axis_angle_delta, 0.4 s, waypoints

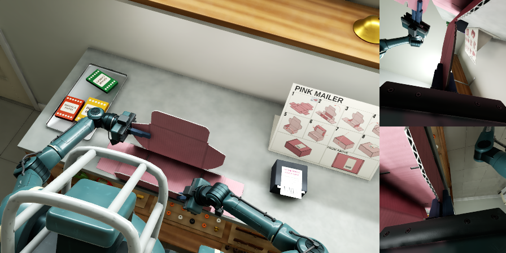R 366 -70 55, 10 57 -81, -99 2 -11, 3. L 509 110 158, -3 -100 5, 99 -4 -16, 3. Base. Camera -66 -159 1186, 54 11 -84, 31 -95 7

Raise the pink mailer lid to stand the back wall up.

right position: 0.2 -0.1 -0.5; rotation: -0.64 0.07 -0.77 0.3; gripper: 0.0
left position: 4.9 -0.3 -0.2; rotation: 0.07 1.00 0.04 8.4; gripper: 0.1
base: 0.0 0.0 0.0
